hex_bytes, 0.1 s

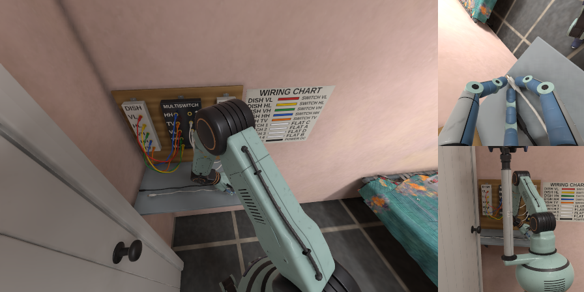R 90 684 416, 68 71 17, -69 70 -19, 16, tips 0 -16 147, 14 8 147, -14 8 147. Base. Head -25 43. Camera 1544, 0 69 73, 100 0 0

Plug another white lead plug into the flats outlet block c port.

80080A807800800800F408008198007E87F480181B7F1801800800800800800
